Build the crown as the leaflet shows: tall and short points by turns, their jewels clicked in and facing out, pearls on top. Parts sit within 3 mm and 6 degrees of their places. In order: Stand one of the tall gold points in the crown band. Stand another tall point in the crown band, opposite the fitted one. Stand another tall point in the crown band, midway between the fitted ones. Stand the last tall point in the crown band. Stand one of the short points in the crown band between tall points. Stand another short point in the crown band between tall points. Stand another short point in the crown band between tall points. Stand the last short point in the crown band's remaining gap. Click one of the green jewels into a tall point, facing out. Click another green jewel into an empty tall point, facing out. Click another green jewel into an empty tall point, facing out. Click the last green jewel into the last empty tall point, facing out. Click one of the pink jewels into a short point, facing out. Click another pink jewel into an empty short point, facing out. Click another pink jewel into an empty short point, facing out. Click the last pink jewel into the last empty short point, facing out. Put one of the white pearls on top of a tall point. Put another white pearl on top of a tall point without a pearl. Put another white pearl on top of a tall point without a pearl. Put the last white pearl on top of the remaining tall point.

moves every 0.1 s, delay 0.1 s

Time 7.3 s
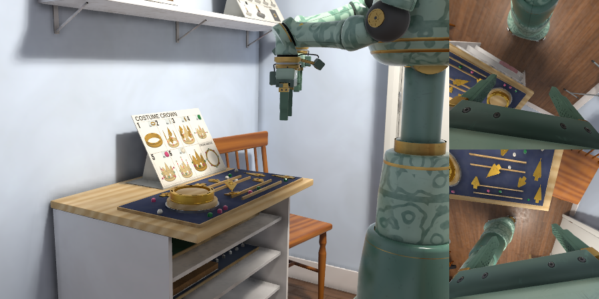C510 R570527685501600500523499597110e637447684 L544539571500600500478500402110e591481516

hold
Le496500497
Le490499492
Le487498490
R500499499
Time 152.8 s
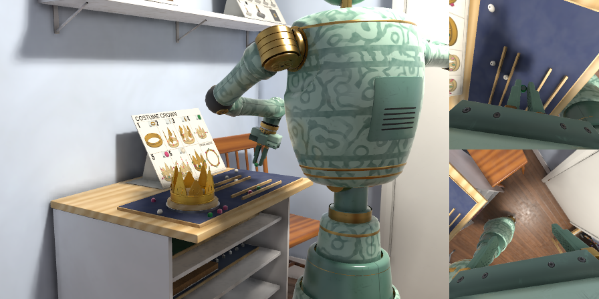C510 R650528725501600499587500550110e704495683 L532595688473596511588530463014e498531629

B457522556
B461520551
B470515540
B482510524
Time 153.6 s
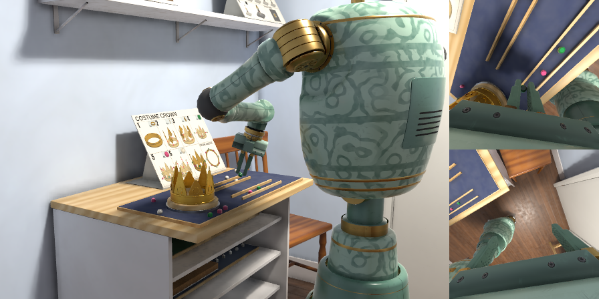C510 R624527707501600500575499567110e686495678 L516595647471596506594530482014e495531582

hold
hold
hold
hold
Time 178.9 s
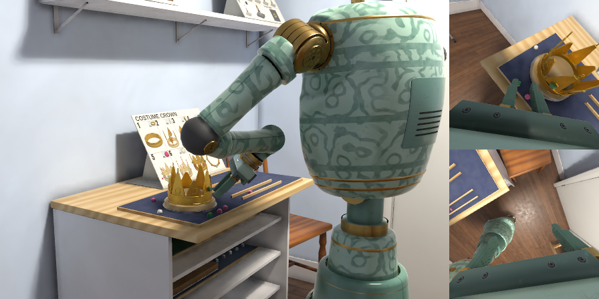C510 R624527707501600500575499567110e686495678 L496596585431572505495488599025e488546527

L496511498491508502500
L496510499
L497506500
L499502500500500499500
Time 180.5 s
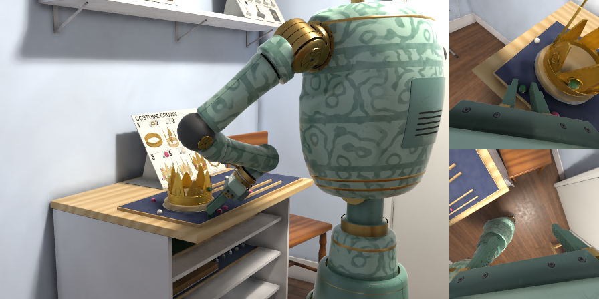C510 R624527707501600500575500567110e686495678 L490609585429570504505499600025e486544531

L499503500
hold
hold
L500499499500500500475
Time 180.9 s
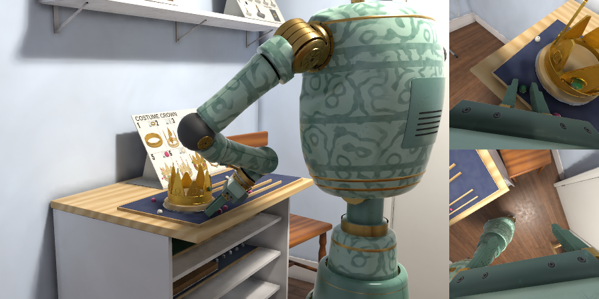C510 R624527707501600500575500567110e686495678 L490610585429570504505499600025e486544532

hold
hold
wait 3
L500492500500500499500
L499483500501499497500
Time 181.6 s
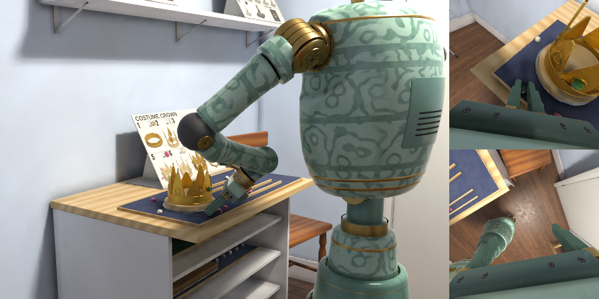C510 R624527707501600500575500567110e686495678 L490610585429570504505499600014e486544532

L496479500502497491500e486481492
L492480499504494483500
L489484499505491477500
L488488500505490474500
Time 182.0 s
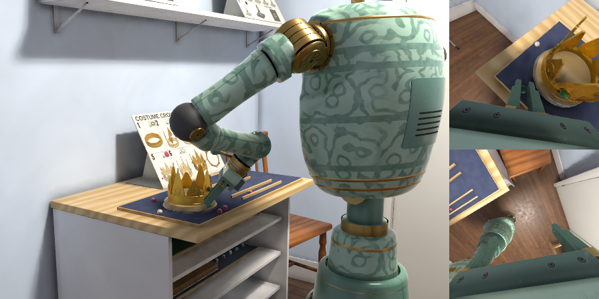C510 R625527707501600500575500567110e686495678 L488602585439579504500495600014e480536528

L487490500505488473500
L485490500505486474500
L483490501505482475500
L480489501506478477500
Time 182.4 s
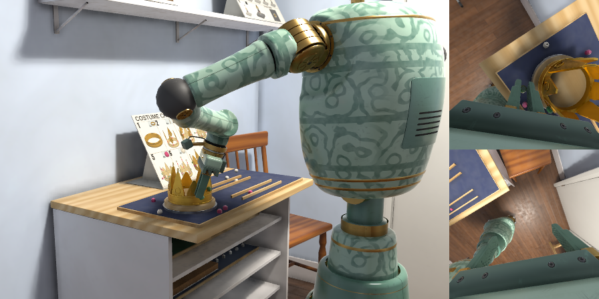C510 R624527707501600500575500567110e686495678 L483597585473596502480492598014e475522518

L476489500508475480500
L475489500510473483500
L478491500513475483500
L481493499516480483500
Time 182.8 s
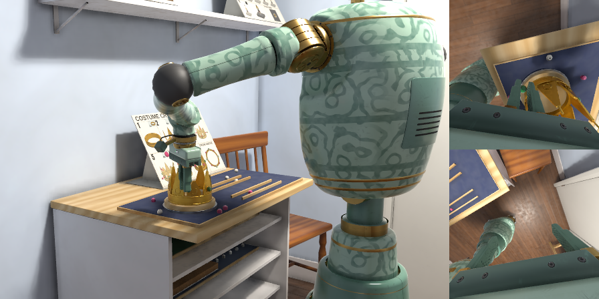C510 R624527707501600500575500567110e686495678 L473593585502599510444493582014e475515511

L483494499518483482500
L485495500519486482500
L487496501518489483500
L490497501517491484500
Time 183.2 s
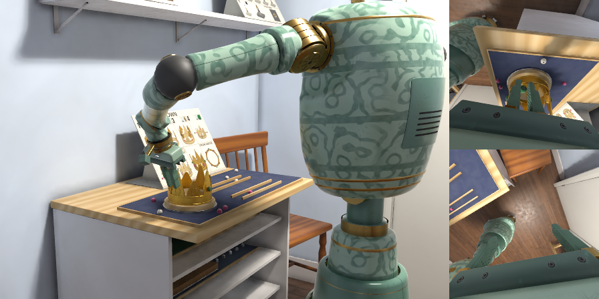C510 R624527707501600500575500567110e686495678 L465590585523590538422493562014e477511503

L493498502514493486500
L496499504511495489500
L501501507507497493500
L504502508
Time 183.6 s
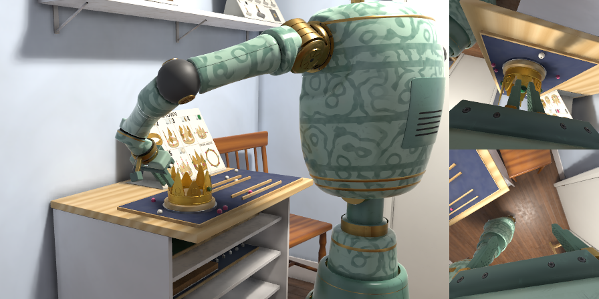C510 R624527707501600500575500567110e686495678 L462589586535572559415499552014e479515502

L503501505501500499500
L502500502500500499500
L501500500
hold
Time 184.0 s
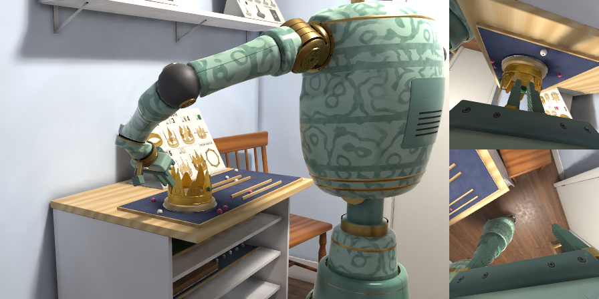C510 R624527707501600500575500567110e686495678 L463590589537571561414500551014e478516503

hold
L500504500499500501500
L500508501497500502500
L501514502496499503500
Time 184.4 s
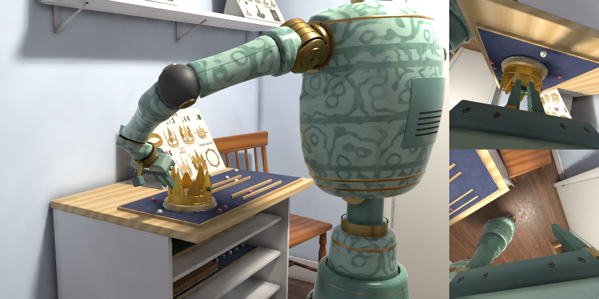C510 R624527707501600500575500567110e686495678 L463591589536572560414500551014e478516503

L502518503495499503500
L504516505496499502500
L505511508498500502500
L504505508
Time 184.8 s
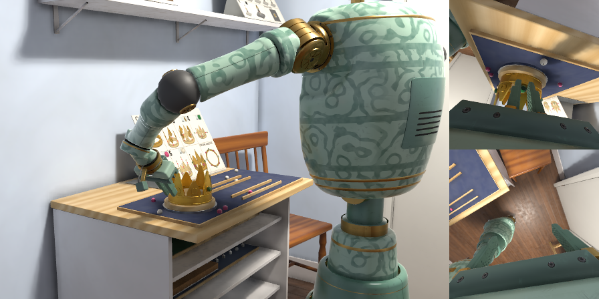C510 R624527707501600500575499567110e686495678 L464598591533576556414500551014e478519506

L504501507
L505500507e498499504
L505500507
L506500509
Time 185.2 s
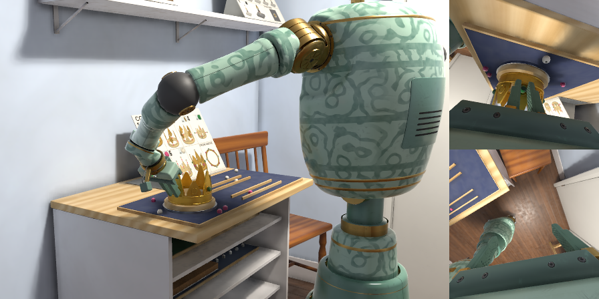C510 R624527707501600500575499567110e686495678 L466599594532577556414499551014e477520509

L507501511
L507501510
hold
hold
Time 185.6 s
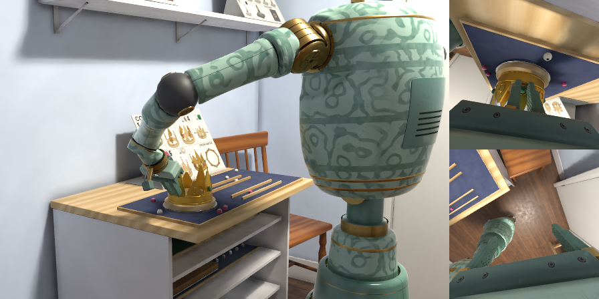C510 R624527707501600500575499567110e685495678 L467599596532577555414499551014e477520509

hold
hold
L502501503
L500501499
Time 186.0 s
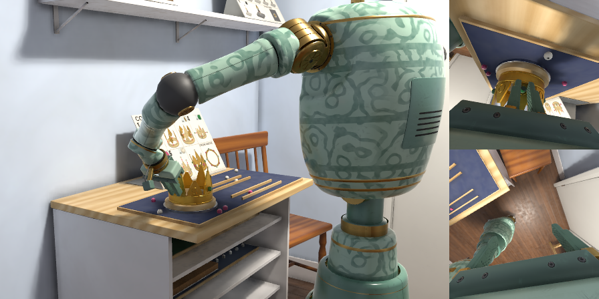C510 R624527707501600500575499567110e686495678 L467599596532577555414499551014e477520509

L498501496
L497501494
L497500495
L498500497
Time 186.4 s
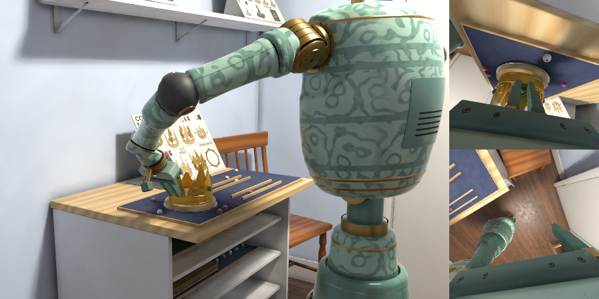C510 R625527707501600500575500566110e686495677 L466599594532577556414499551014e477520509

hold
hold
L499499497
L497497493
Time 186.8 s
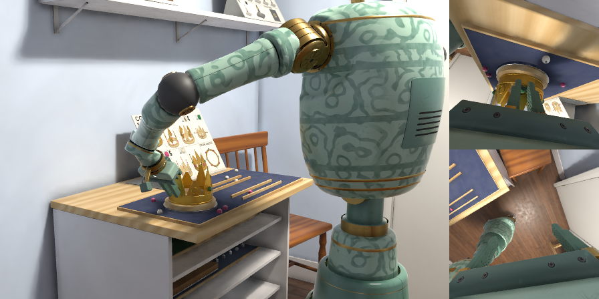C510 R625527707501600500575500567110e686495678 L466599594532577556414499551014e478520508

L495492490
L494487490
L496484493
L498483496
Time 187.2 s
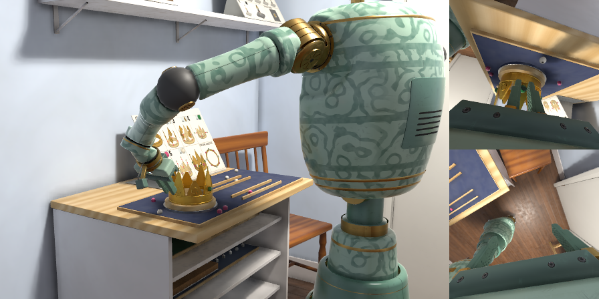C510 R624527707501600500575500567110e686495678 L463594589532577556414499551014e478516505

L498486497
L499491499
hold
hold
